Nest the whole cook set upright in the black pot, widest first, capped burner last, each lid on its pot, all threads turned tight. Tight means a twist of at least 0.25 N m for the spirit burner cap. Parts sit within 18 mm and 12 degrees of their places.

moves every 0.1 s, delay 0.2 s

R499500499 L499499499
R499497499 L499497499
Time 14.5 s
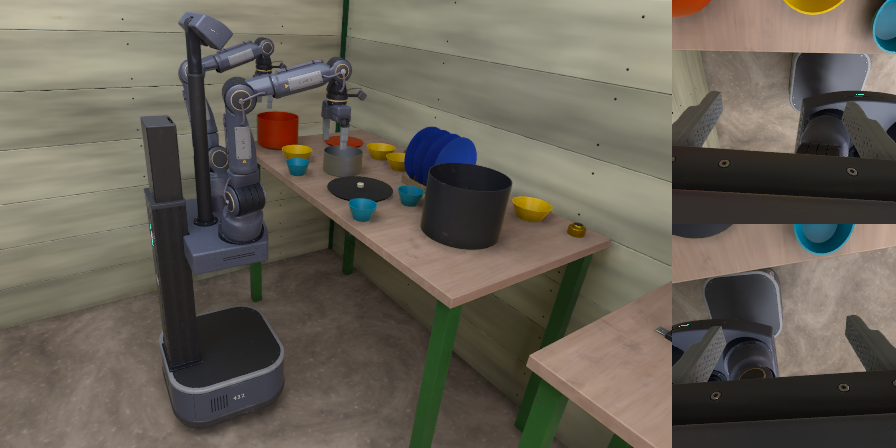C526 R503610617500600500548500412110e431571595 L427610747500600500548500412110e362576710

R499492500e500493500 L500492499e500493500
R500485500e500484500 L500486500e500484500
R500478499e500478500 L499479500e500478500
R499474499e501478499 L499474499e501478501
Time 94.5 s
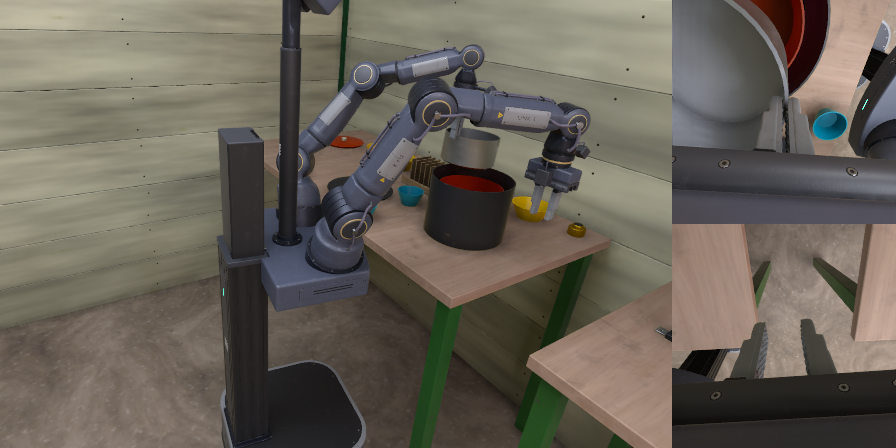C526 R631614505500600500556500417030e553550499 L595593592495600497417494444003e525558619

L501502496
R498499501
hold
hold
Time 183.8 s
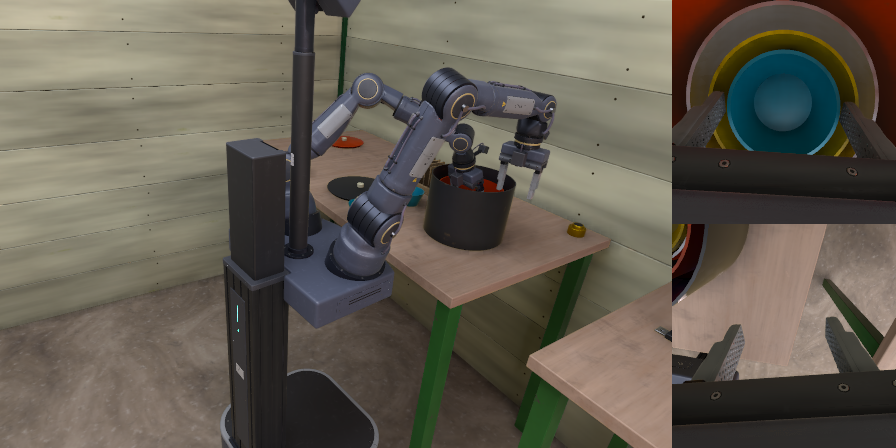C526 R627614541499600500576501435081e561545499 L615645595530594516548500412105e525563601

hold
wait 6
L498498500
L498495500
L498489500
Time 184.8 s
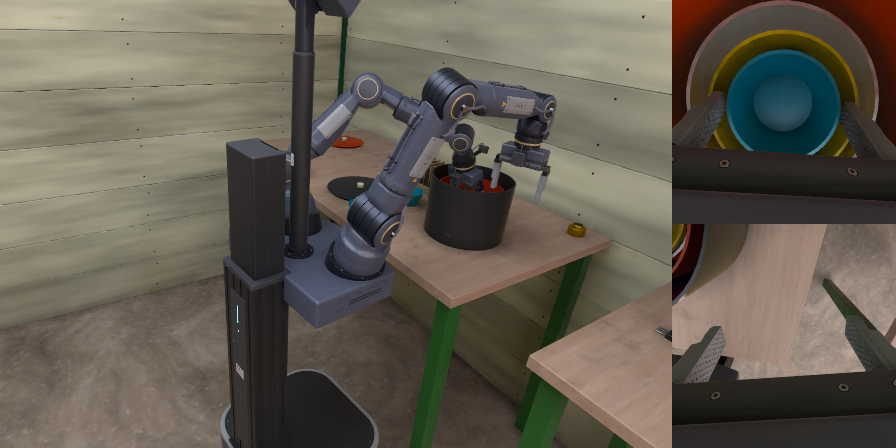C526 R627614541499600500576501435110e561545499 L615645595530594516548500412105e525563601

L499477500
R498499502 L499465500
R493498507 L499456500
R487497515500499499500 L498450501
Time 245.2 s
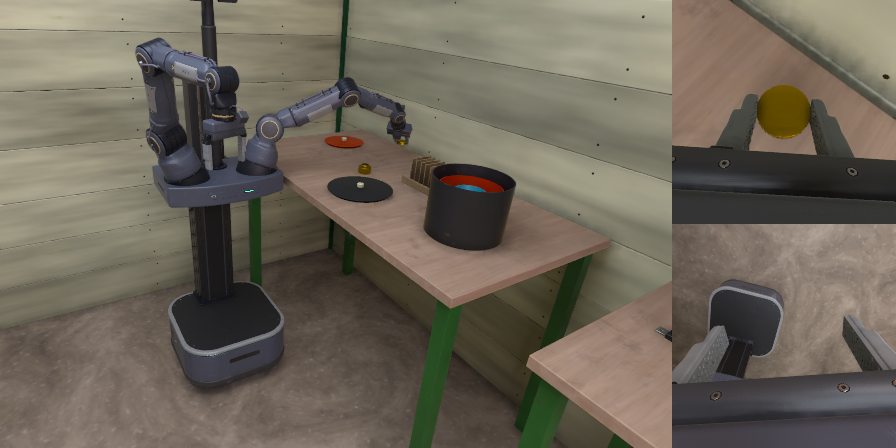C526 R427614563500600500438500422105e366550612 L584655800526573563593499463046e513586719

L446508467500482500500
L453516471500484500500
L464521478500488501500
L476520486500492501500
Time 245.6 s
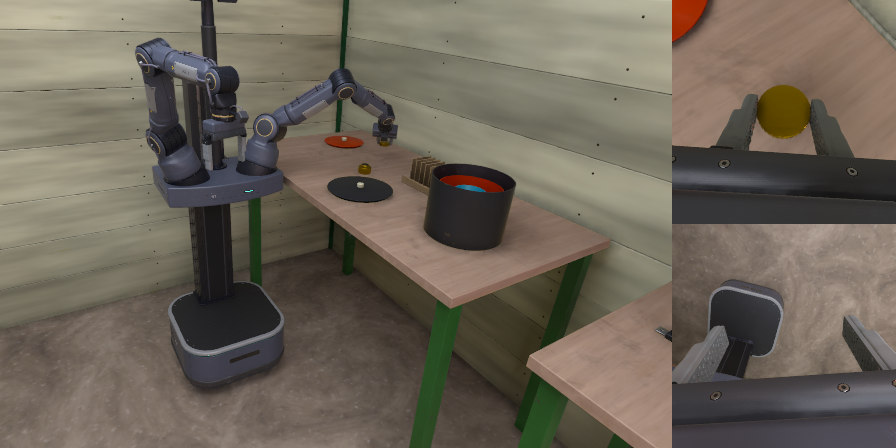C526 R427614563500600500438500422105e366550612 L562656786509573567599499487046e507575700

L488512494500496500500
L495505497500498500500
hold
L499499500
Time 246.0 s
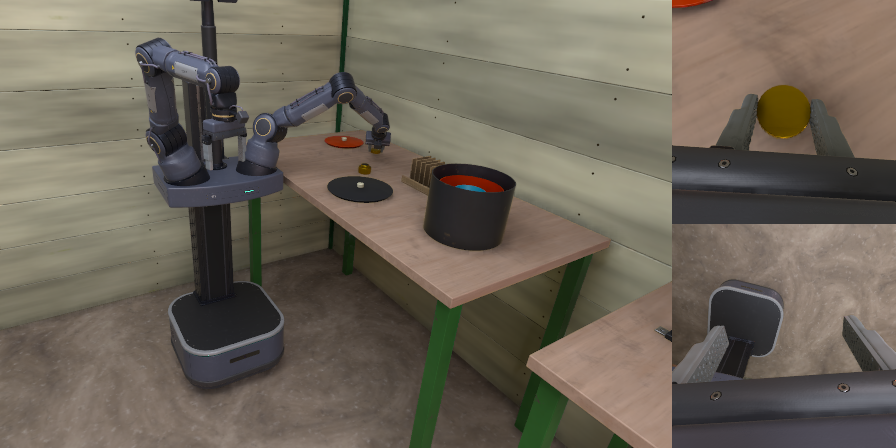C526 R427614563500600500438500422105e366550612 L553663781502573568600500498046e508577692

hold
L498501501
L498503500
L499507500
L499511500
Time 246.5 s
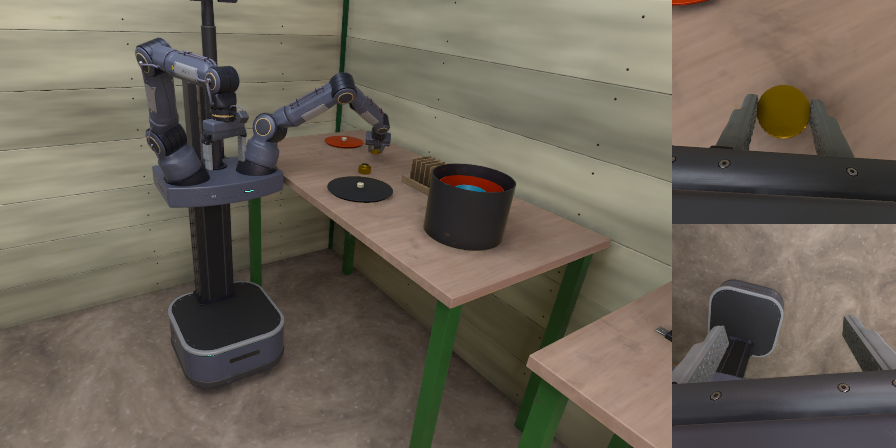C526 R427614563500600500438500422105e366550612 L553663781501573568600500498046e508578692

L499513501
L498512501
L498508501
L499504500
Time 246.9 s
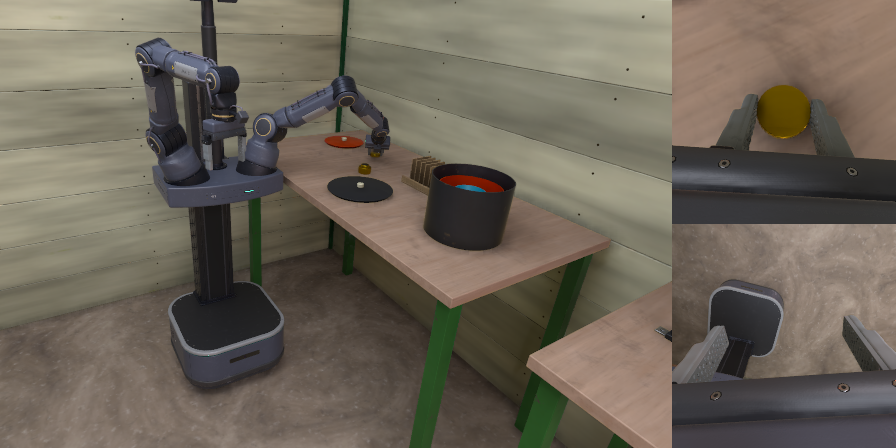C526 R427614563500600500438500422105e366550612 L553667781501573568600500498046e510581692

L499502500
hold
hold
hold
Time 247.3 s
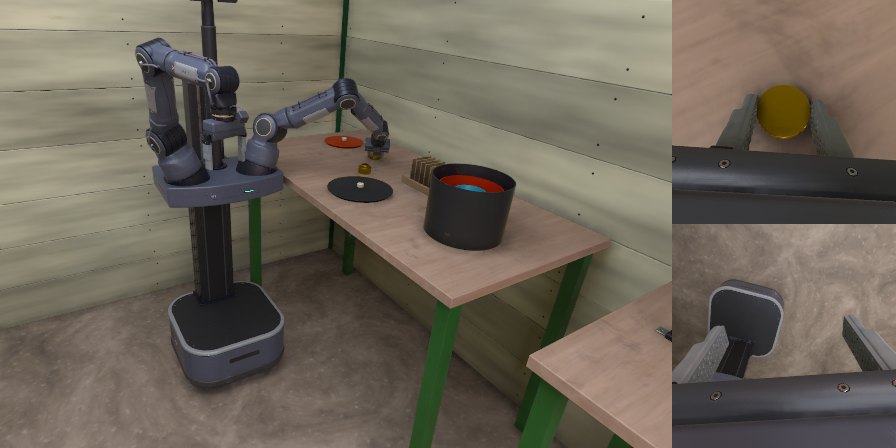C526 R427614563500600500438500422105e366550612 L553670781501573568600500498046e511583692

L499499500500500500521
hold
hold
hold
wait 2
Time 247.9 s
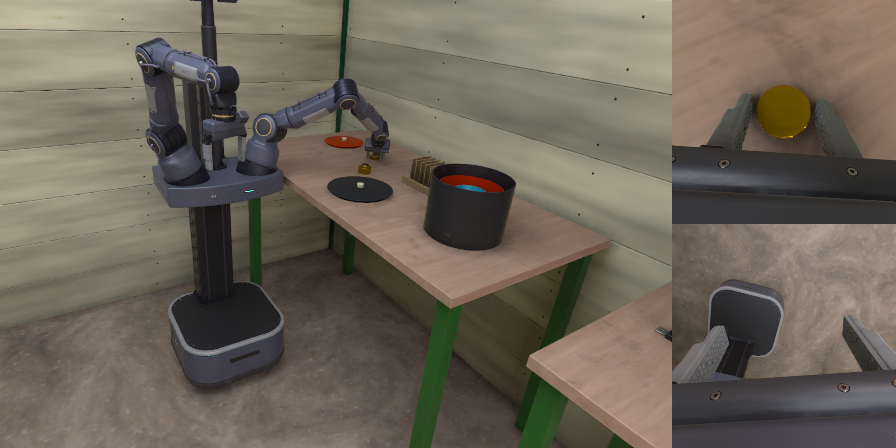C526 R427614563500600500438500422105e366550612 L553670781501573568600500498063e511583692

L499497500
L499493500
L498488501498500500500
L498482501495498500500
L497482501488495499500
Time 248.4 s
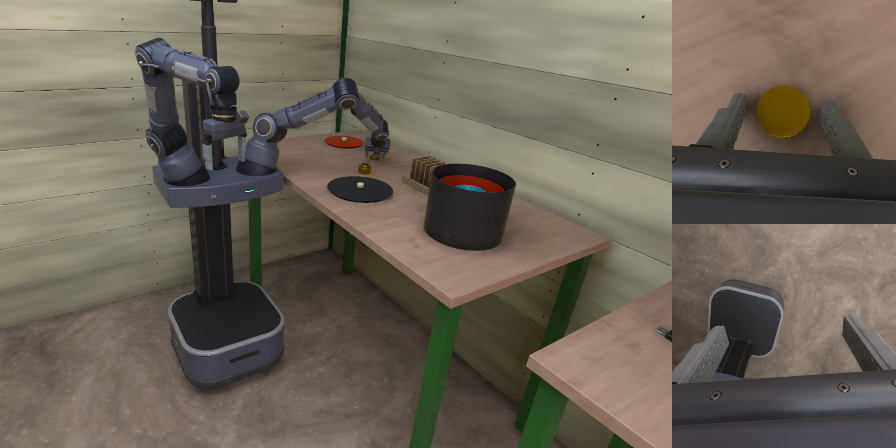C526 R427614563500600500438500422105e366550612 L553669781501573568600500498067e510582692

L497489500480493499500
L497494500475491498500
L498496499472490497500
L499497498470490496500
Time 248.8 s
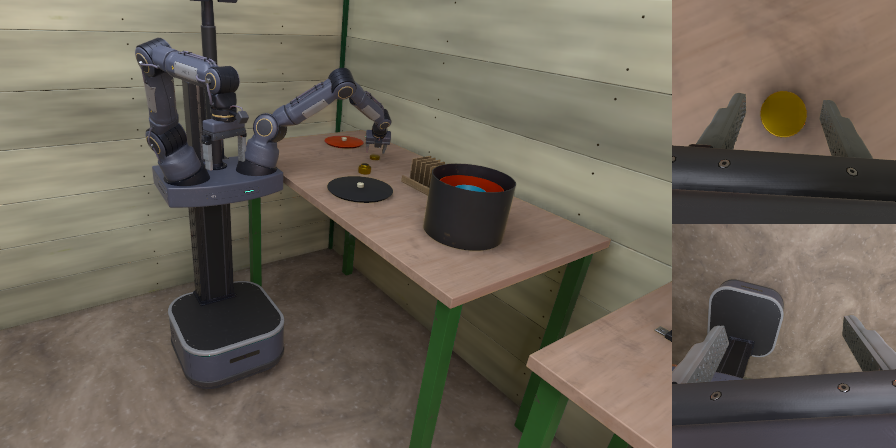C526 R427614563500600500438500422105e366550612 L553664781498584555600500504067e506573702

L499497498471490495500
L500497498475492495500
L500497498482494496500
L499498499490497498500
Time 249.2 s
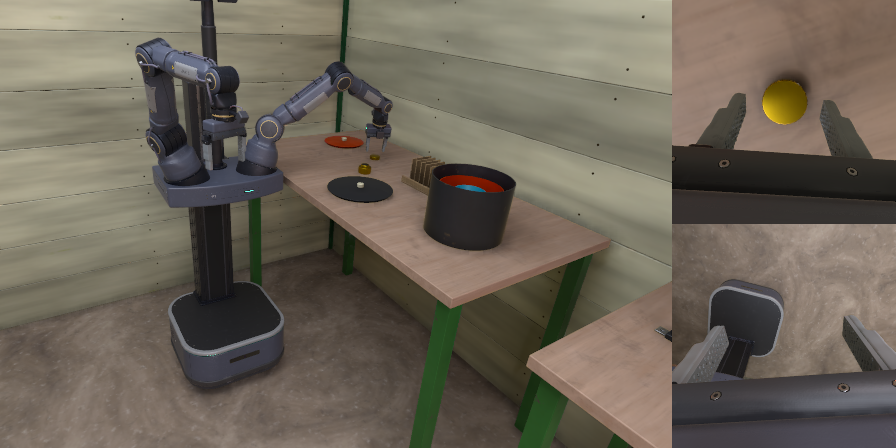C526 R427614563500600500438500422105e366550612 L553662780497598517598500518067e503572720

L499499500496499499500
hold
hold
hold
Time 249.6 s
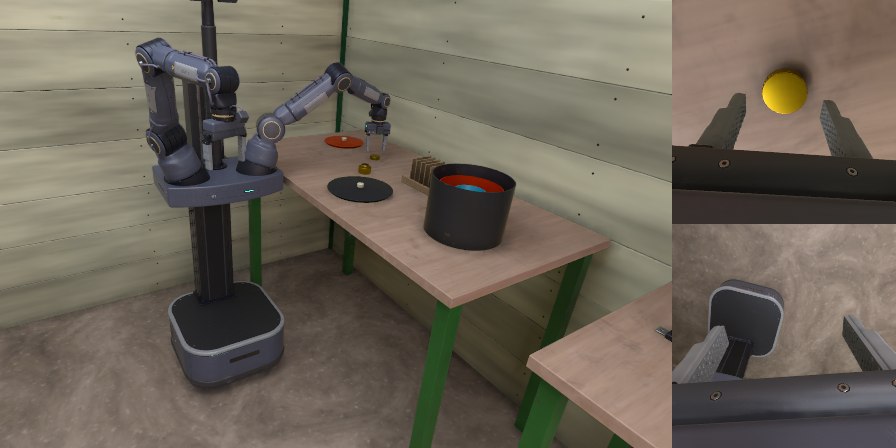C526 R427614563500600500438500422105e366550612 L553662780500600500597500524067e503573727

L498505500
L498511500
L499518500
L499521500
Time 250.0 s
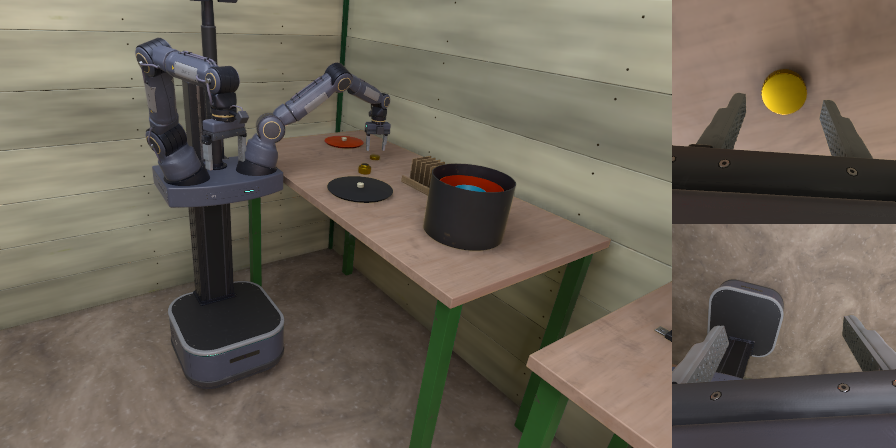C526 R427614563500600500438500422105e366550612 L553663780500600500597500524067e503574727

L498518500
L498511501
hold
hold
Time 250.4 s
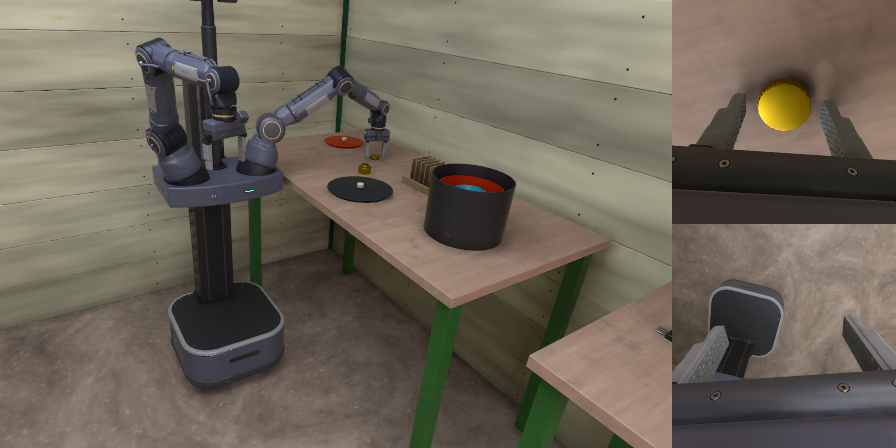C526 R427614563500600500438500422105e366550612 L553671779500600500597500524067e505577728

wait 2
L499499500500500500460
L499499500500500500460
L498499500500500500460
L498499500500500500460
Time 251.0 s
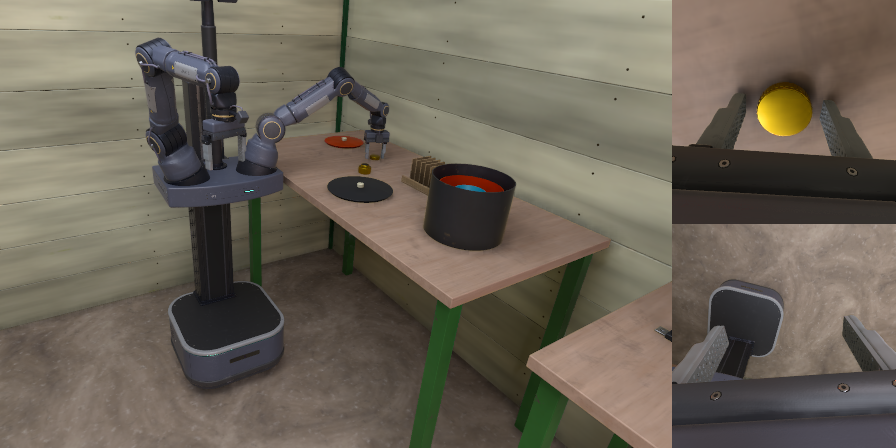C526 R427614563500600500438500422105e366550612 L553672780500600500597500524067e506578728

L499499501500500500460
L499499501500500500490
L499499500500500500490
L498496500500500500490
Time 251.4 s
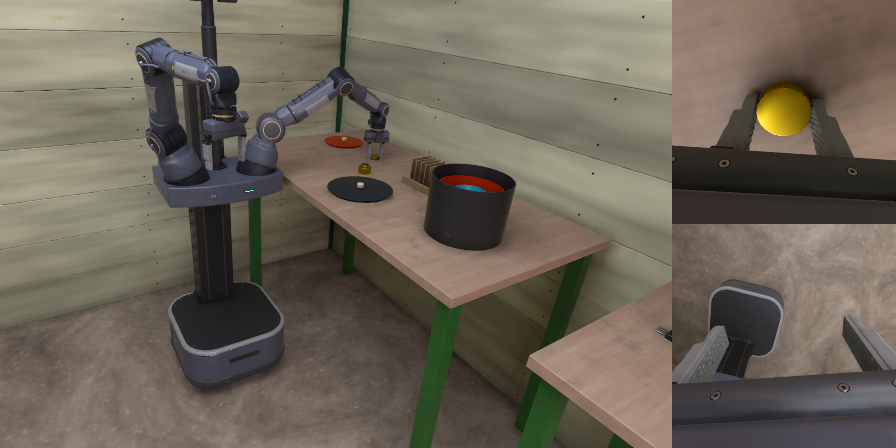C526 R427614563500600500438500422105e366550612 L553672780500600500597500524046e506578728

L499491500500499500500
L501483497500495499500
L503478493500490499500
L506476488500482500500
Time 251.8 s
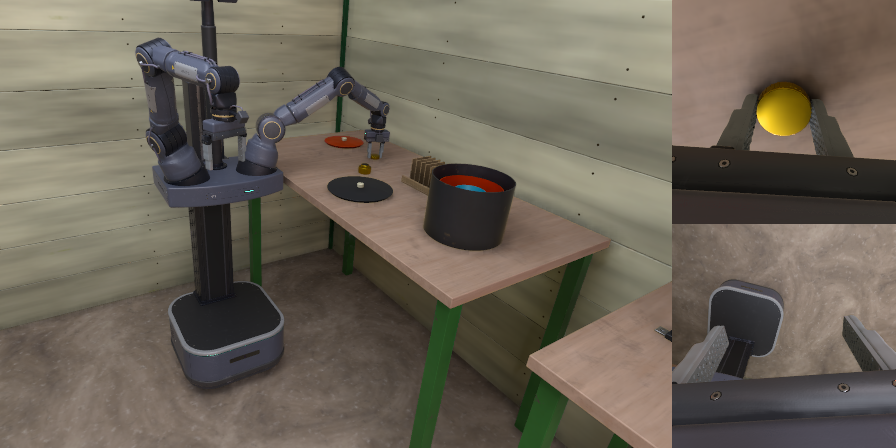C526 R427614563500600500438500422105e366550612 L553670780500600500597500524046e505577728

L509477484500476500500
L511482481500472500500
L511486480500470500500
L511488480500469500500
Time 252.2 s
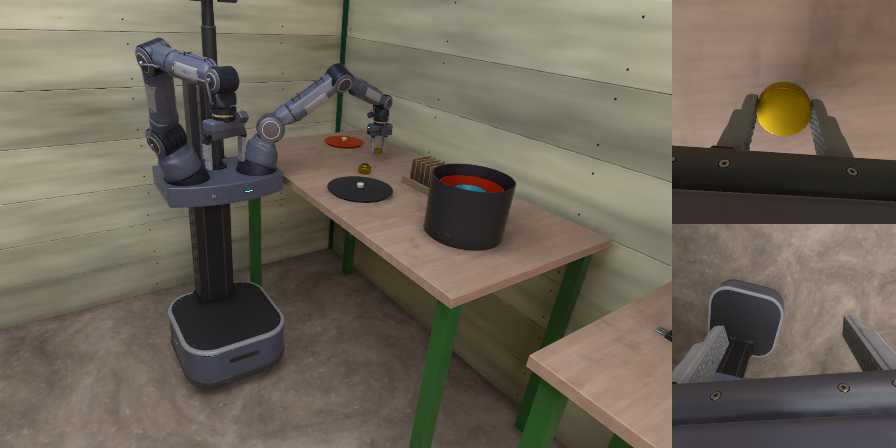C526 R427614563500600500438500422105e366550612 L556661775500600500588500547046e504573724

L511490480500470500500
L512491480500469500500
L512492480500469500500
L512494480500469499500
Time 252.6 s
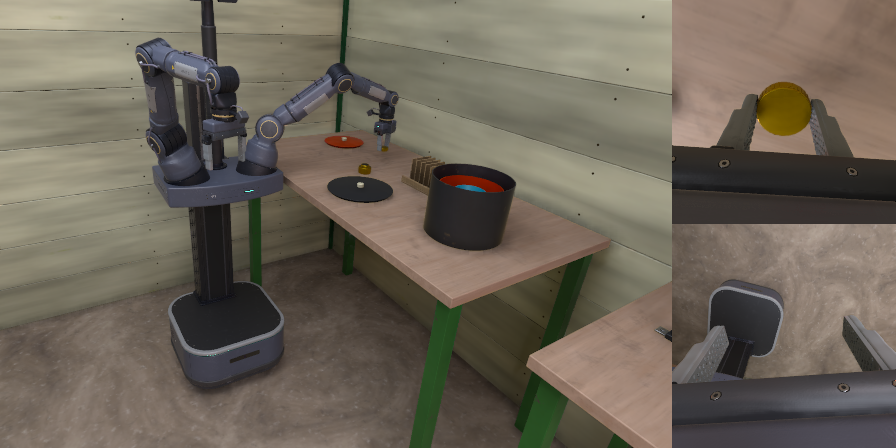C526 R427614563500600500438500422105e366550612 L561656767500600500561500580046e505573718

L512496479500469499500
L510499481500471500500
L509503483500473500500
L507505488500480500500
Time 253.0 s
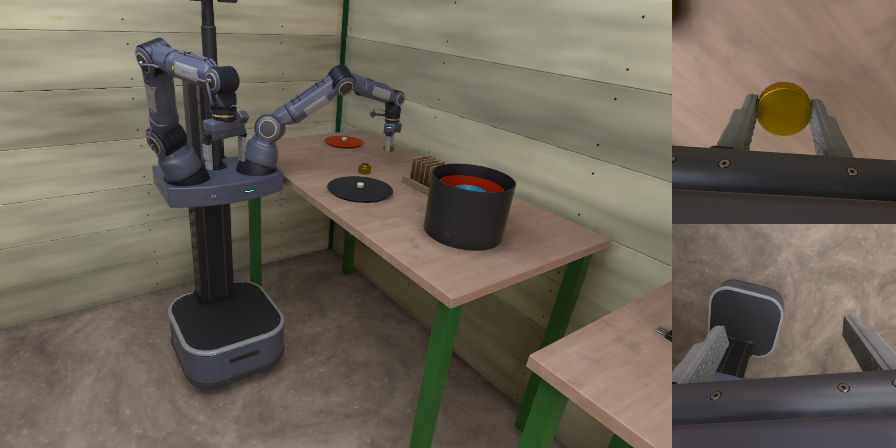C526 R427614563500600500438500422105e366550612 L567654758500600500521500598046e506574712

L504504492500488500500
L501502497500494499500
L499500500500498499500
hold
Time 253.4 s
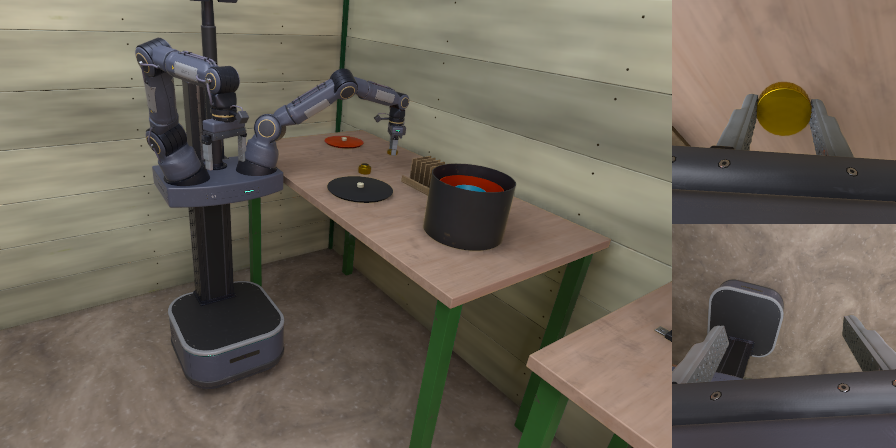C526 R427614563500600500438500422105e366550612 L570656752499600500491500600046e508576709

hold
hold
B503498503
B509495508
B516491514
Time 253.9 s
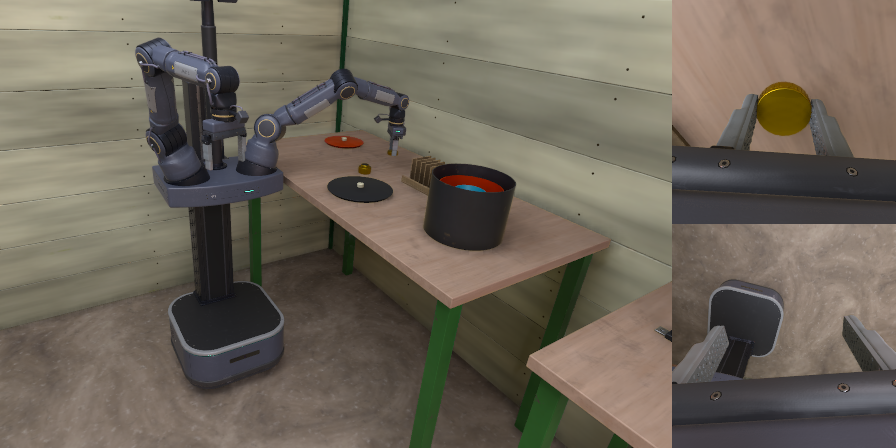C526 R427614563500600500438500422105e366550612 L570656752500600500489500599046e508576708

B522487519
B528484524
B535481530
B540478535
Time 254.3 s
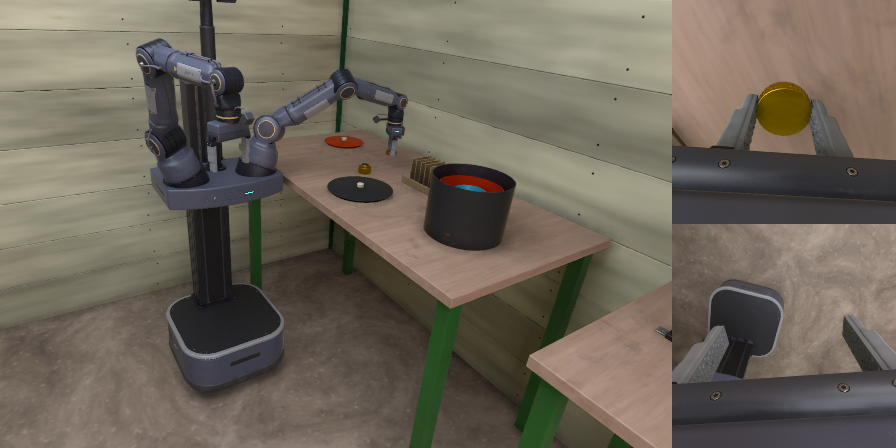C526 R431614558500600500441500420105e369550605 L568656752500600500486500599046e508576706

B546475540
B551473544
B555471547
B557469550
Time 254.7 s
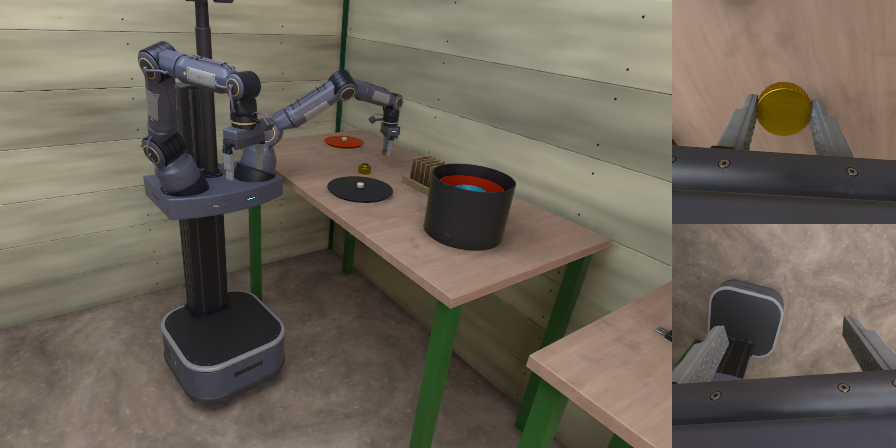C526 R446614545500600500449500414105e379550585 L563656751500600500476500597046e507576699

B560468552
B564467555
B565466556
B566465558
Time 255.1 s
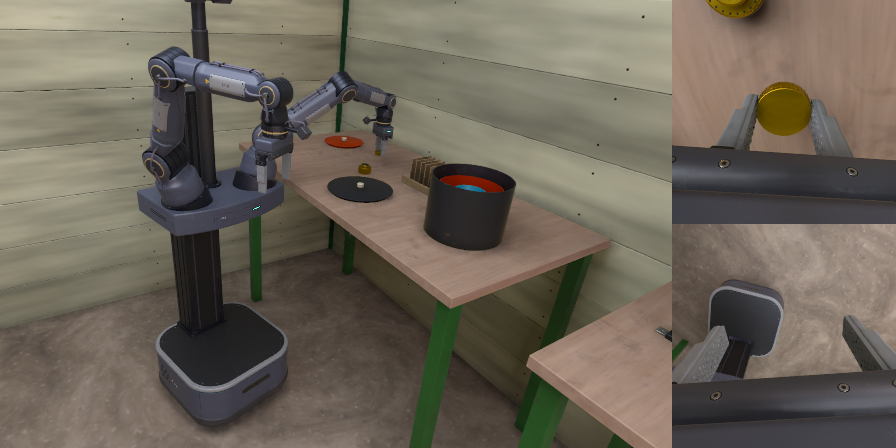C526 R469614527500600500462500408105e397550557 L555656749500600500462500593046e508576689

B566465558
B566466557
B566466556
B563467554
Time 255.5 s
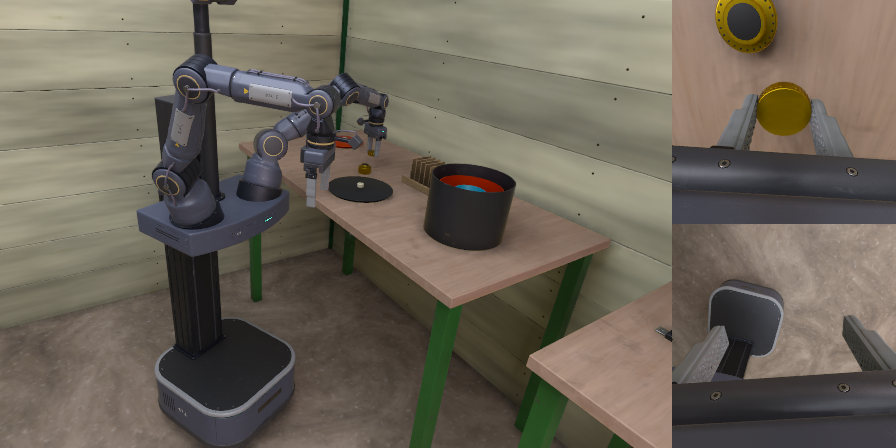C526 R498614512500600500478500403105e422550530 L546656745500600500448500585046e509576679

B561468553
L498499500 B558469551
B555471547
B549473542
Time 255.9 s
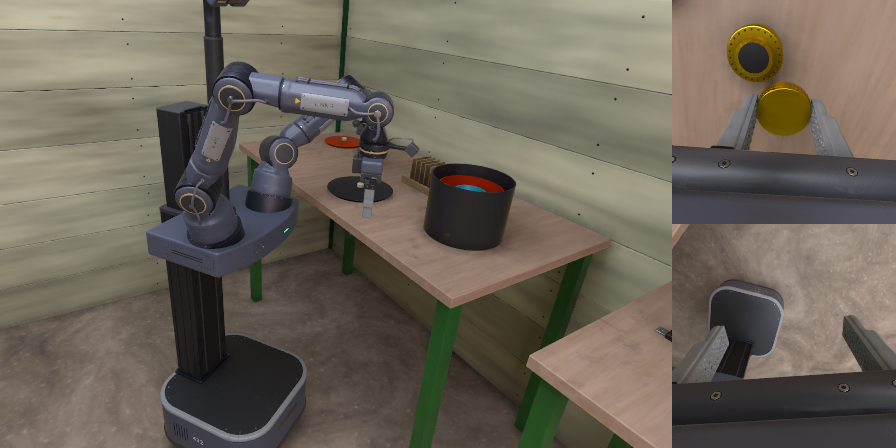C526 R529614502500600500493500400105e450550508 L539656740500600500435500576046e513576669

B545475539
B539479534
B533482529
B527485524
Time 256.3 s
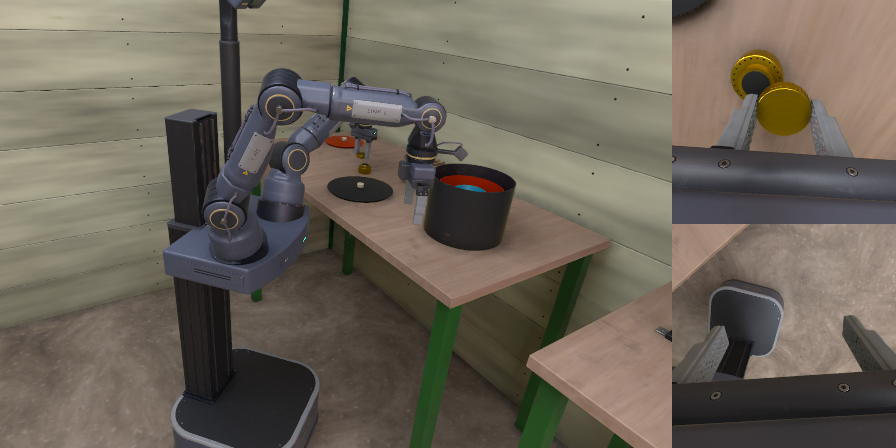C526 R554614498500600500506500400105e476550494 L534656734500600500426500567046e517576661

B521488519
B515492513
B507496506
hold
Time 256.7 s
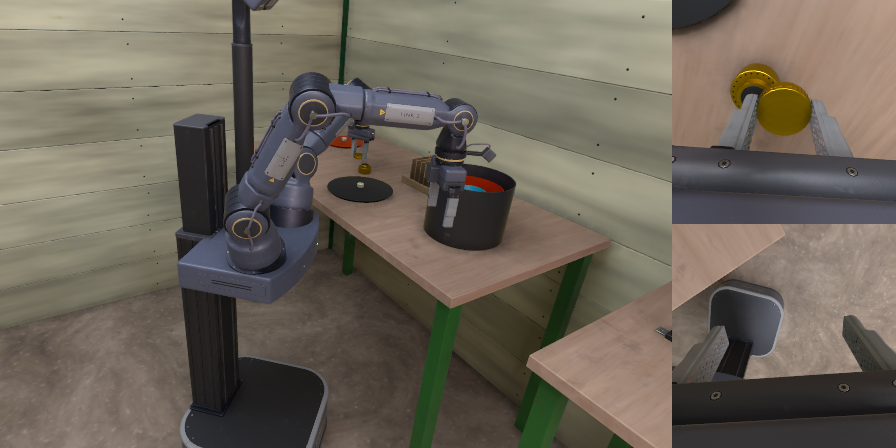C526 R568614497500600500513500401105e491550487 L531656732500600500421500561046e520576657

hold
hold
hold
hold
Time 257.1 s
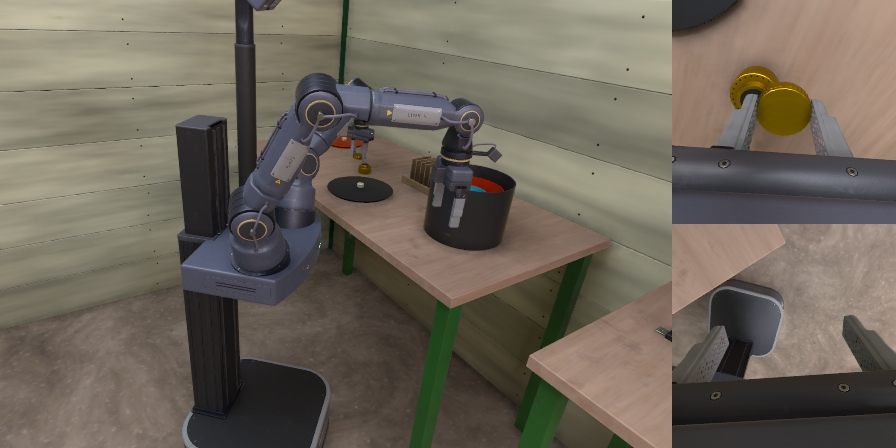C526 R570614497500600500514500401105e493550486 L531656731500600500420500560046e520576656

hold
hold
L506500497
L513501494500501500500
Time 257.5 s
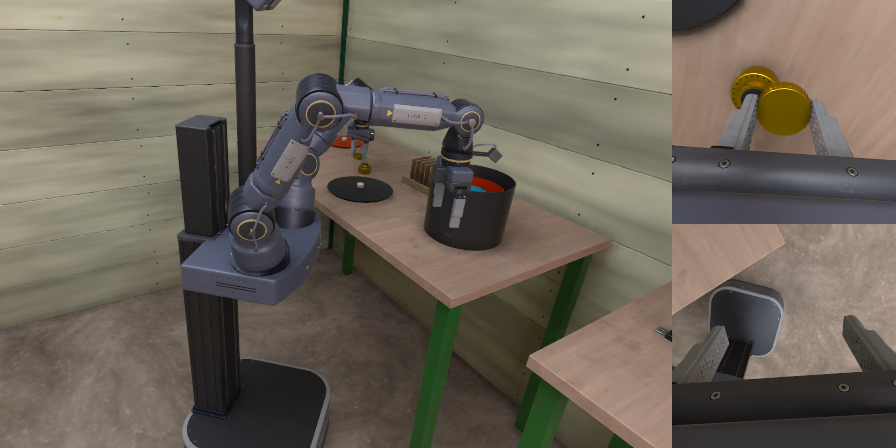C526 R571614497500600500514500401105e493550486 L531656731500600500420500560046e521576656

L518501492
L516501493500501500500
L509500495
hold
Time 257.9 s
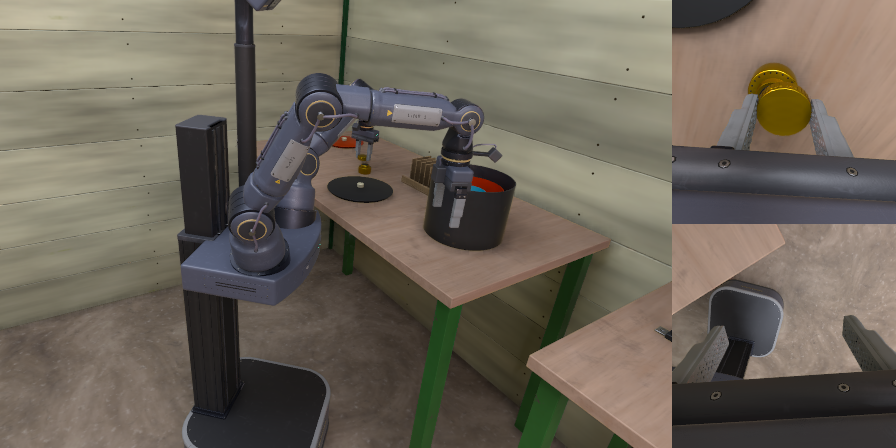C526 R571614497500600500514500401105e493550486 L537657729500600500421500561046e522577655

L499499499
hold
R499500499500500500471
L498501500
L498503500
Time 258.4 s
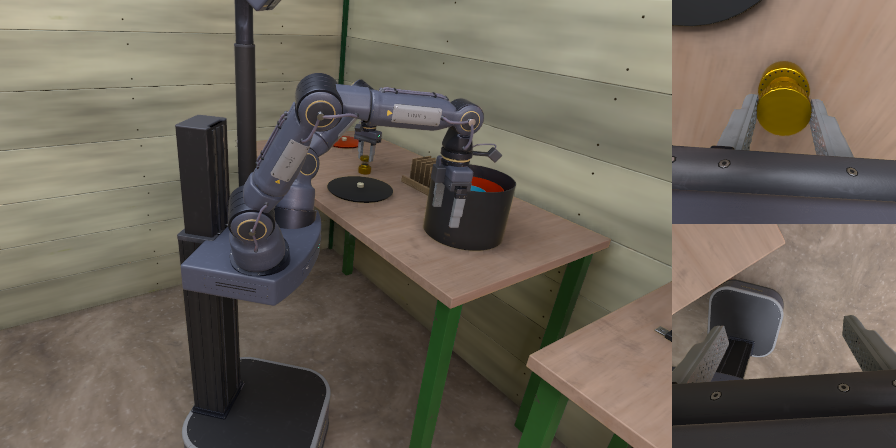C526 R571614497500600500514500401105e493550486 L539657728500600500421500561046e523577654

L499506499
L499508499
L499510499
L499509499
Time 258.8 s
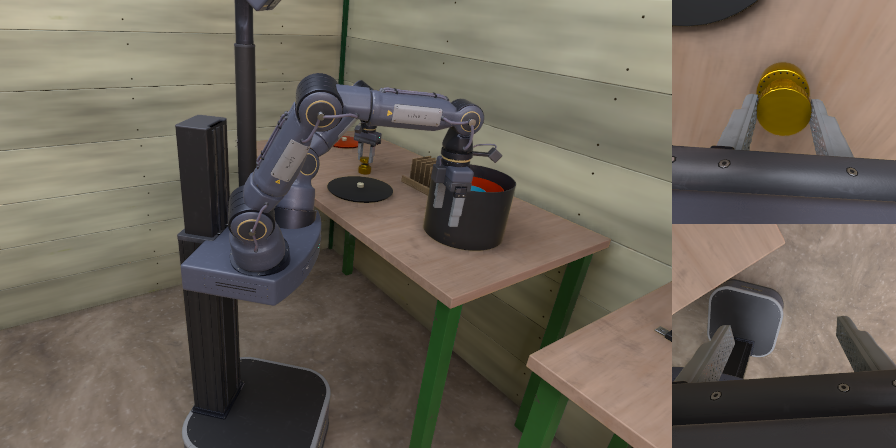C526 R571614497500600500514500401087e493550486 L538660728500600500421500561046e524578655

L499508499
L499506499500502499500
L499503499500511499500
L499503499500521500500
